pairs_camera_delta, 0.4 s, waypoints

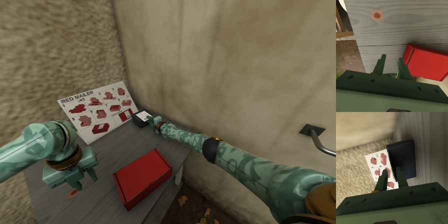R -136 50 787, -70 -31 65, 6 87 49, 24. L -273 234 377, 0 84 55, 78 -35 52, 34. Base. Head -26 34. Camera 556, 0 -83 -56

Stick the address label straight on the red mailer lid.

R: position x=+0 y=+1 z=+0 rotation rx=+0.0 ry=+0.0 rz=-0.1 grip=-24 | base forward=+0 left=+0 turn_left=+0.0
